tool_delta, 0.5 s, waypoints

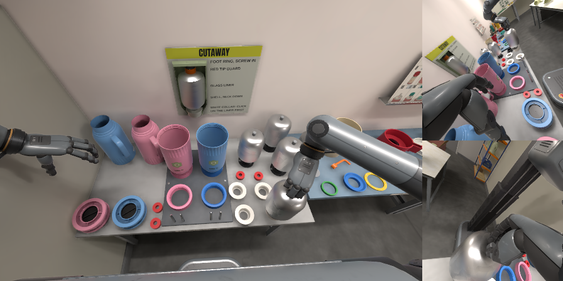R 276 570 234, 0 100 0, -51 0 -86, 6, tips 17 37 123, 25 60 124, 6 59 124, -13 42 57. L -427 490 282, 0 100 0, -90 0 -44, 96, tips 17 13 122, 29 -106 123, 6 -107 124, -18 -107 121. Base. Camera 868, 0 79 61, 100 0 0

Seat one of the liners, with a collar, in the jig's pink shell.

R460501344498499546494t503524490i499487495m500488494r500499501 L500500500500500500499t500500500i500500500m500500500r500499500 B500500500
